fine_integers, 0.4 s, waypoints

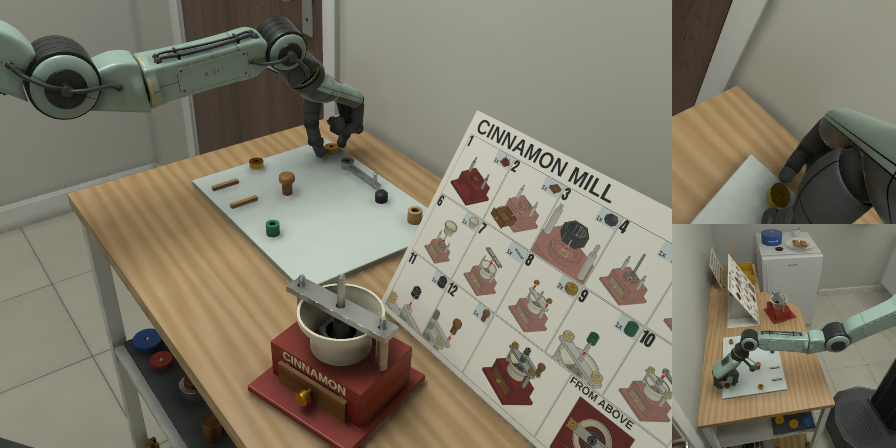R 857 -153 32, 0 0 -100, 100 0 0, 18, tips 20 30 149, 20 83 150, 8 52 89, -14 48 80. Base. Camera 47 -1087 668, 55 63 -55, 75 -66 0
85661,-15319,3205,22170,22254,-44,1831,1957,3036,14864,1980,8343,14971,814,5210,8950,-1351,4833,7997,0,0,0

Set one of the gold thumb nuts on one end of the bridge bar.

85673,-15344,3225,22169,22253,-46,914,1967,3695,14864,2095,7813,14973,799,5230,8903,-1350,4832,8008,-15,0,0
